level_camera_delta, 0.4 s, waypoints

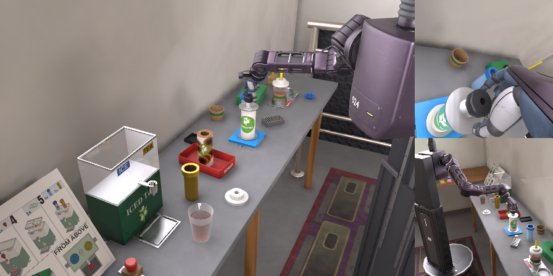R 156 654 1406, 1 100 -1, -19 1 98, 32, tips 2 9 103, 17 71 106, 6 37 56, -8 34 50, -18 34 44. Base. Camera 845, -1 51 86, 100 2 0

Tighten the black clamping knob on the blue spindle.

R506448495499503511516t510489501i496510499m500500505r500499505l500499506 B500500500
